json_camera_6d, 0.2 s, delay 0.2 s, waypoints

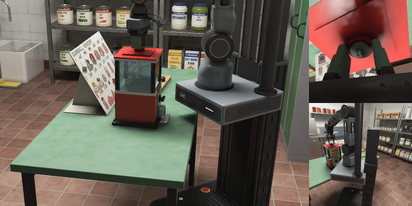R -59 -228 1668, -1 93 37, -42 33 -85, 40. Base. Camera 718, 2 -93 -37
{"arm": {"position": [-0.059, -0.228, 1.668], "rotation": [0.909, 0.163, -0.383, -0.416, 0.331, -0.847], "gripper": 0.040}, "base": [0.000, 0.000, 0.000]}

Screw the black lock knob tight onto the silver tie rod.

{"arm": {"position": [-0.060, -0.238, 1.665], "rotation": [0.909, 0.167, -0.382, -0.417, 0.329, -0.847], "gripper": 0.042}, "base": [0.000, 0.000, -0.001]}
